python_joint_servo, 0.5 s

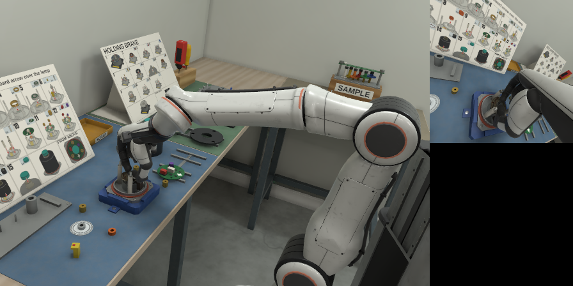R joints 27 -15 122 -39 44 31, 483 -264 921, 4 -5 -100, 61 -79 6, 2, tips 24 49 154, 26 81 156, 9 63 94, -14 58 84, -30 58 76. Torso joints 315. Base. Camera 355 604 1489, -8 -89 -45, -99 2 14
arm.servo_j([0.468, -0.253, 2.127, -0.672, 0.772, 0.533])
arm.gripper.move(0.002)
arm.move_thumb(0.024, 0.049, 0.154)
arm.move_index(0.026, 0.081, 0.156)
arm.move_middle(0.009, 0.063, 0.094)
arm.move_ring(-0.014, 0.058, 0.084)
arm.move_little(-0.030, 0.058, 0.076)
torso.move(0.315)
base.move(0.000, 0.000, 0.000)

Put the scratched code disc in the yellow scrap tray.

arm.servo_j([0.468, -0.266, 2.067, -0.656, 0.848, 0.462])
arm.gripper.move(0.000)
arm.move_thumb(0.024, 0.052, 0.153)
arm.move_index(0.026, 0.078, 0.155)
arm.move_middle(0.009, 0.063, 0.093)
arm.move_ring(-0.015, 0.060, 0.083)
arm.move_little(-0.030, 0.058, 0.075)
